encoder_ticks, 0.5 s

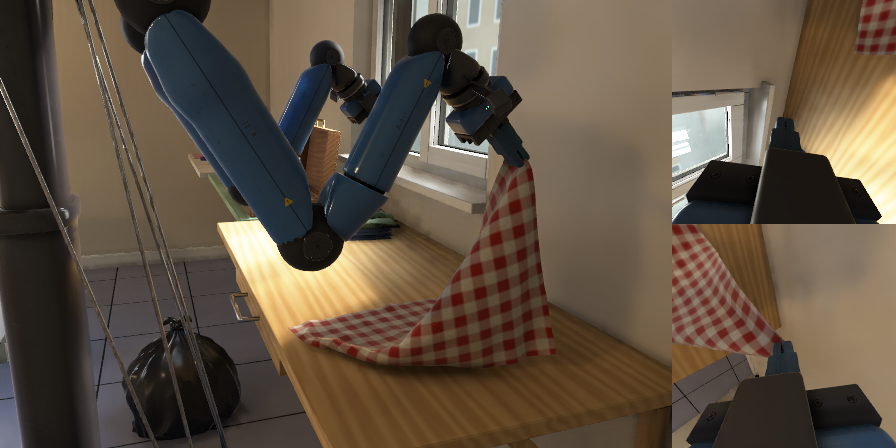R joints 6 24 130 4 -110 -92, 588 -253 1168, 70 -1 -72, 72 -1 70, 2. L joints -2 24 130 -1 -109 -89, 591 203 1168, 70 -1 -72, -72 1 -70, 0. Torso joints 711. Base. Camera 42 -926 1264, 34 91 -25, 94 -34 2
2114,2322,3527,2090,796,996,2,2029,2322,3524,2040,802,1031,0,711,0,0,2048

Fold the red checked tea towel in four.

2114,2321,3527,2090,797,996,0,2029,2322,3524,2040,802,1031,5,711,0,0,2048
